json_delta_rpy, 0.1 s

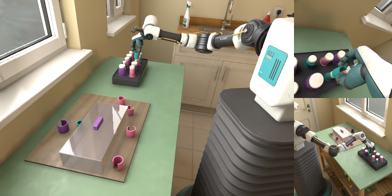R 428 -690 160, 2 1 -100, 48 -88 0, 23, tips 15 27 124, 24 63 125, 6 66 125, -10 43 56, -22 41 51. Base. Camera 566 510 616, -15 -82 -55, -99 15 5

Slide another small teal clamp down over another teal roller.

{"arm": {"position": {"x": -0.3, "y": -0.1, "z": -4.6}, "grip": 0.09}}
